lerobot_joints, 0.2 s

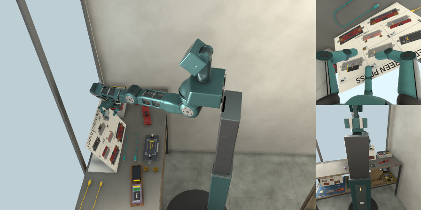R joints 11 76 11 -24 -107 -59, 637 -132 264, 8 15 -99, 71 68 16, 44, tips 0 -37 144, 23 14 137, -23 14 137. Torso joints 823. Base. Camera -71 1085 1646, 21 -69 -69, -97 -24 -5
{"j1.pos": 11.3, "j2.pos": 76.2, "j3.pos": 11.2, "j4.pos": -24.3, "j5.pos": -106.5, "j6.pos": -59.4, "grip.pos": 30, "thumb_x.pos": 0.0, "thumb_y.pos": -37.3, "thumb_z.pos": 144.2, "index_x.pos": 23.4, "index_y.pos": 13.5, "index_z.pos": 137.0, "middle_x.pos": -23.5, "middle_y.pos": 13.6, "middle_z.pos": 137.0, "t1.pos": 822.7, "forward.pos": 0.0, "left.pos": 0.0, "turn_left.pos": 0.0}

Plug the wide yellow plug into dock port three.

{"j1.pos": 2.9, "j2.pos": 73.7, "j3.pos": 20.8, "j4.pos": -26.4, "j5.pos": -103.2, "j6.pos": -76.1, "grip.pos": 22, "thumb_x.pos": 0.0, "thumb_y.pos": -27.3, "thumb_z.pos": 136.2, "index_x.pos": 18.4, "index_y.pos": 10.5, "index_z.pos": 136.0, "middle_x.pos": -18.5, "middle_y.pos": 10.6, "middle_z.pos": 136.0, "t1.pos": 826.1, "forward.pos": 0.0, "left.pos": 0.0, "turn_left.pos": 0.0}
